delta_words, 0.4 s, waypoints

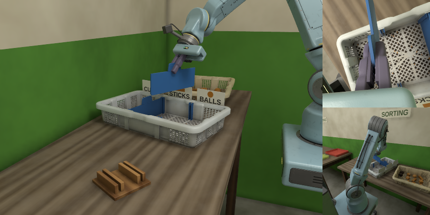R 37 154 896, -49 73 -48, -71 0 71, 3. Base. Camera 374, 0 30 95, 100 0 0

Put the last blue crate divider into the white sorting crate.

R right 12 down 6 away 30 tipaway 1 ccw 8 tipright 1 close 3 B500500500
